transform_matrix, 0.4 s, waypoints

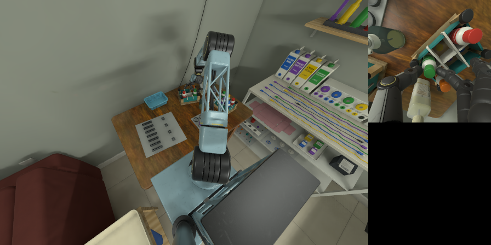R 726 -464 132, 3 3 -100, 91 41 4, 31, tips 0 -28 175, 30 101 173, 0 26 177, -30 100 173. Camera -1 163 948, 47 -32 -82, -56 -83 0
matrix: -0.416 0.909 0.029 0.726 0.909 0.415 0.029 -0.464 0.014 0.039 -0.999 0.132; gripper: 0.031; thumb: 0.000 -0.028 0.175; index: 0.030 0.101 0.173; middle: 0.000 0.026 0.177; ring: -0.030 0.100 0.173

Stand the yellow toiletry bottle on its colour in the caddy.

matrix: -0.415 0.909 0.029 0.712 0.910 0.415 0.014 -0.467 0.000 0.032 -0.999 0.182; gripper: 0.038; thumb: 0.000 -0.032 0.176; index: 0.030 0.123 0.158; middle: 0.000 0.030 0.178; ring: -0.030 0.123 0.158
